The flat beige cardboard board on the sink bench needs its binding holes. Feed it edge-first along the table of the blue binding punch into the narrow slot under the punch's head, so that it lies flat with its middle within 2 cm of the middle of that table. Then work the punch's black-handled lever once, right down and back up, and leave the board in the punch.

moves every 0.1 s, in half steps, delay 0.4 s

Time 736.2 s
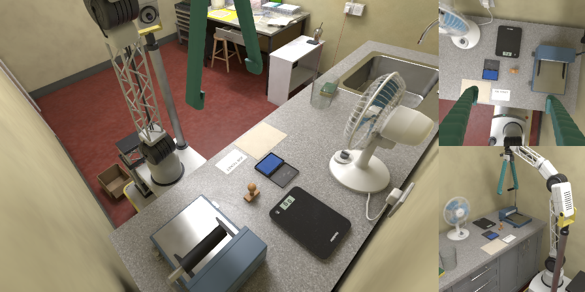C546 R499586388500600500427500432190e414545458

hold
R503508508500498500500
R510520519500494500492
R519536534500490500500
R530554549500486500487
R535566562501484498500
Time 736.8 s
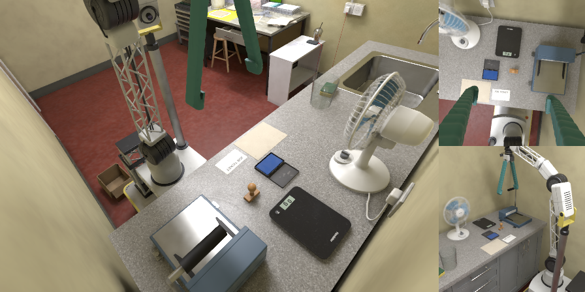C546 R500586388500600500427500432190e414545458

R537572569501482498494
R538574571501480498500
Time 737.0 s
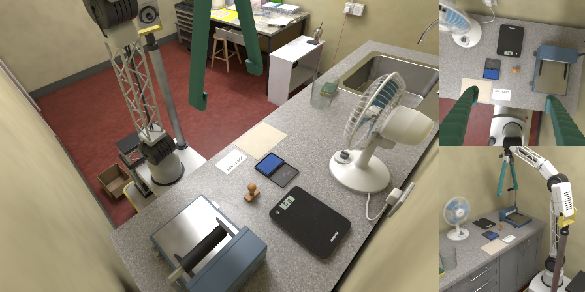C546 R501588390500600500429500430187e413545459

R541576570502480496492
R539574570502480496500
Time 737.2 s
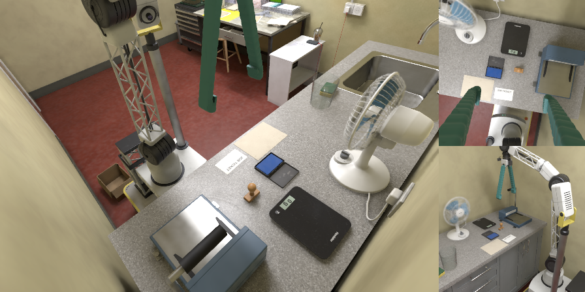C546 R505597398499600500434499425176e409544463

R539574570503480497492
R541576570503480497500
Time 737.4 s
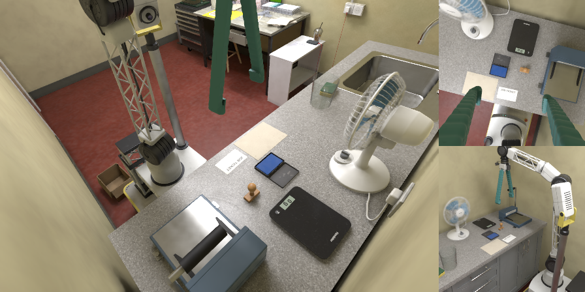C546 R510605405498600499439498421170e407544466

R539576570504480495494
R537578569504480495500
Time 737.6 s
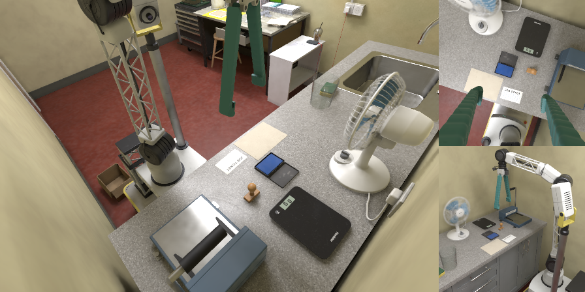C546 R512611410498600499443498418164e406544467

R535580564503482497496
R532584558503482497500
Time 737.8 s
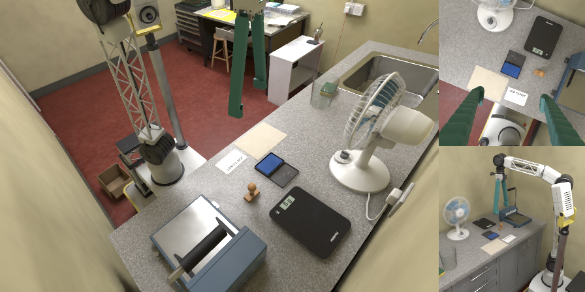C546 R517619418498600498450497414158e404544468

R529588551503484497500
R524590542504484495500
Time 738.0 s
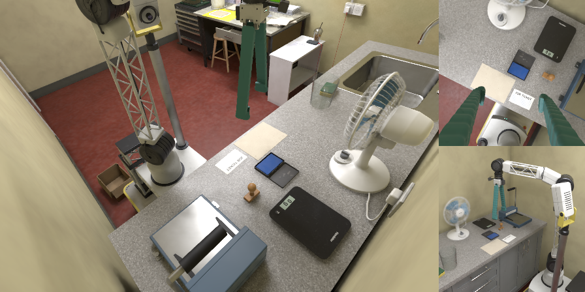C546 R522629427499600498458498409153e403544470

R521592534504486495500
R515594528503486497500
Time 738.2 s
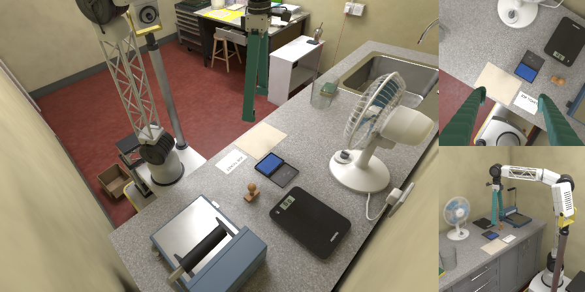C546 R525638433498600498464498407149e404544470

R513596522503488499500
R510594517503488499500
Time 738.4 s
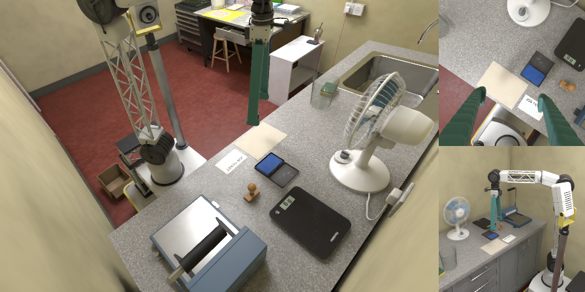C546 R527645437498600498468498405149e404544470

R509592515502488496500
R507578514502490496500
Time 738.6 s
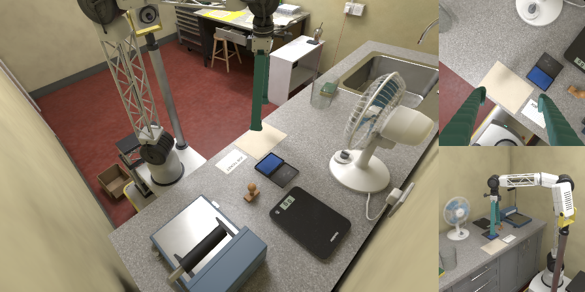C546 R529655440499600499473499404149e404544470

R504558510501494498500
R504534506501496498500
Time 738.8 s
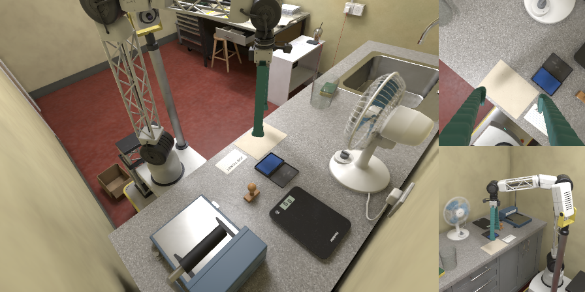C546 R531665443499600499477499403149e406544470

hold
hold
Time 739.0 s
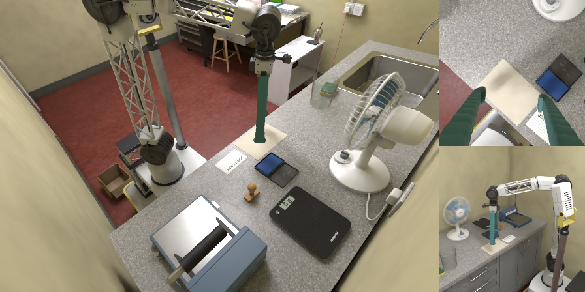C546 R531675444499600500482499402149e408544469

R500500500
R500500500
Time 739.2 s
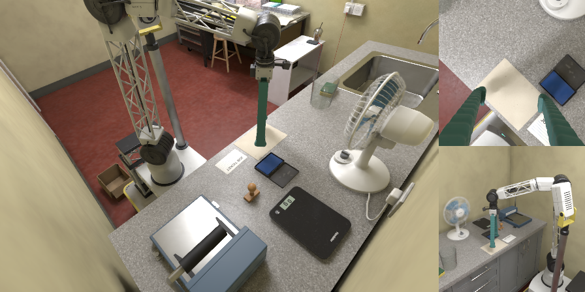C546 R532680445499600500484500401149e410544469

R500502500
R500516500
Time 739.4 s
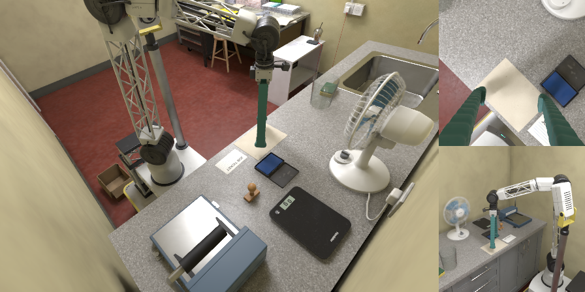C546 R532681445500600500484500401149e410544469

R500532500
R498542499
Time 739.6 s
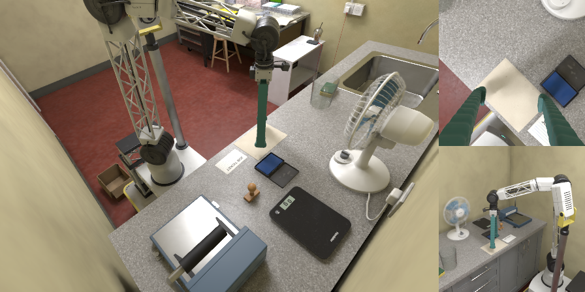C546 R532681445500600500484500401149e410544469

R498544499
R498536499
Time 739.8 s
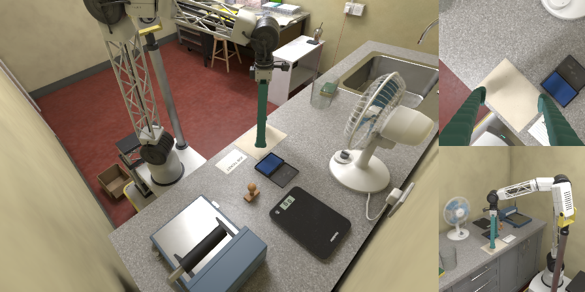C546 R532682445500600500484500401149e410544469

R499526502500504500500
R496512509500514500500
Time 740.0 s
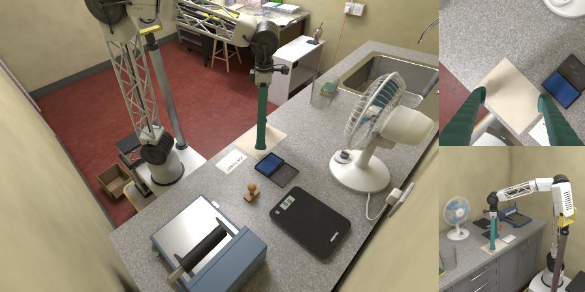C546 R532686445500600500484500401149e410544469

R494508519500524500497
R492506525500534500509
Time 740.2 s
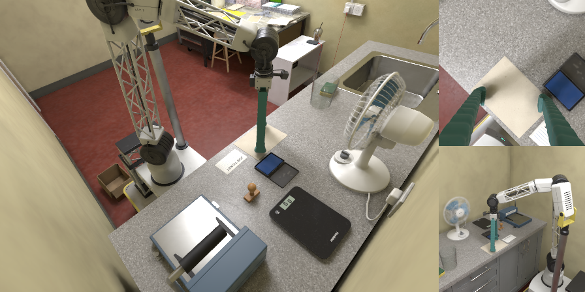C546 R532690445500600500484500401149e412544469

R492506525500538500500
R493508523500540500500
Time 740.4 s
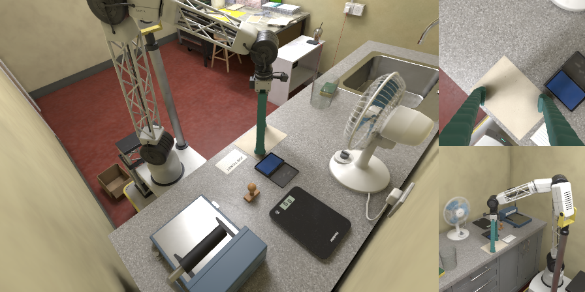C546 R532692445500600500482500402149e413544469

R492508520500540500500
R492508519502540501500
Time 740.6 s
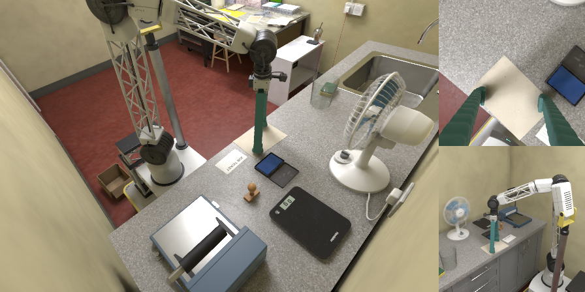C546 R531692448500600500470500405148e411544469

R495508517502540501500
R495508517500542500500
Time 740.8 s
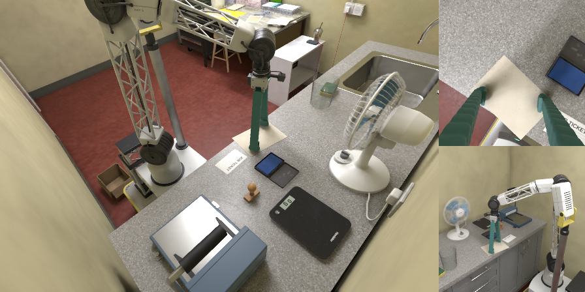C546 R530692450500600500460500408147e410544469

R494506515500542500500
R495506511502542501500
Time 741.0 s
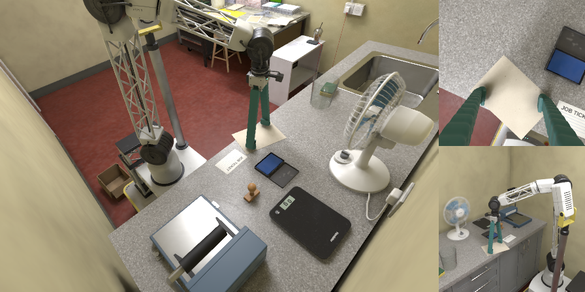C546 R530692452501600500448500414148e409544470

R499506508502540501500
R500506506500540500500
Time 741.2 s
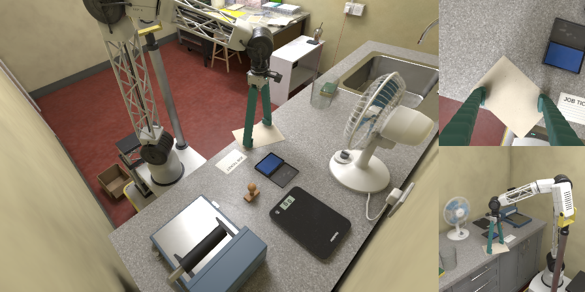C546 R529692454500600500437500422148e409544470

R498506504500540500500
R499506502500542500500
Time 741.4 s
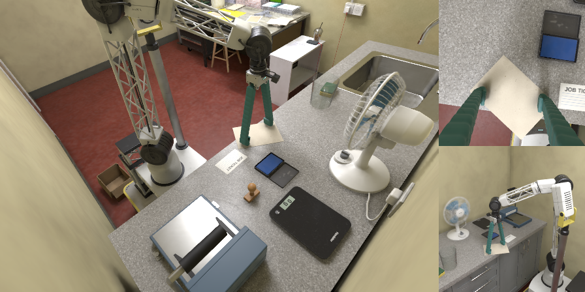C546 R529692455500600500426500432148e408544470

R499506502502542501500
R499506502500540500500
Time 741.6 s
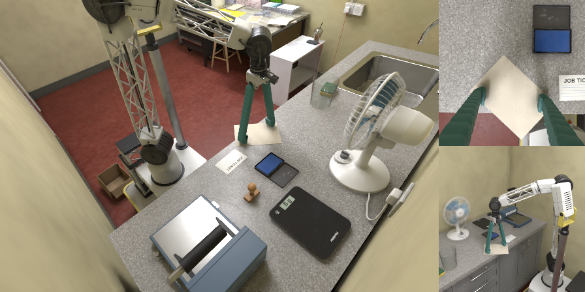C546 R529692456500600500416500446148e408544470

R500506500500540500500
R500506500500540500500
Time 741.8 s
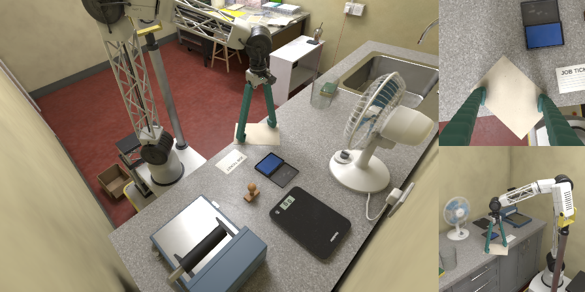C546 R528692456500600500411500455148e407544470

R501506498500540500500
R498506499500540500500
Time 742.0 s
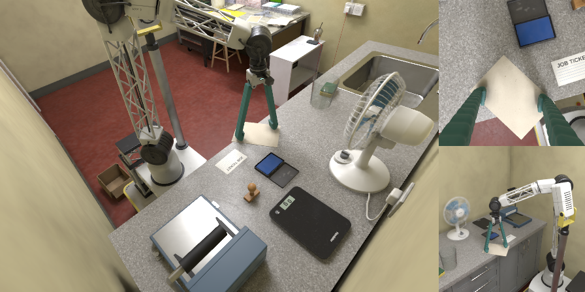C546 R528692457500600500405500468148e408544470

R500506500500540500500
R500506500500538500500
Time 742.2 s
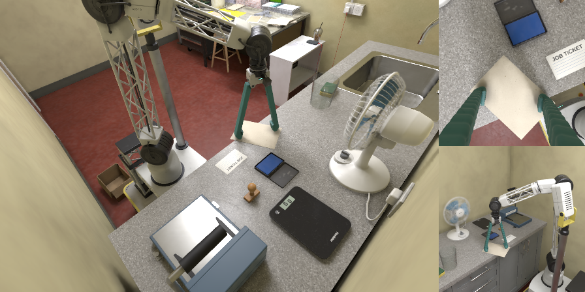C546 R528692457500600500402500481148e408544470

R500502500500530500500
R497486501
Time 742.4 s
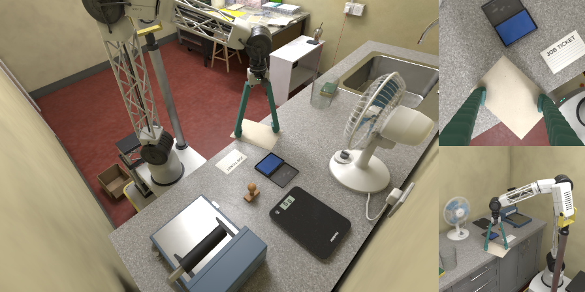C546 R528692456500600500400500495148e408544470

R496470505500500500504
R491472511500482500500
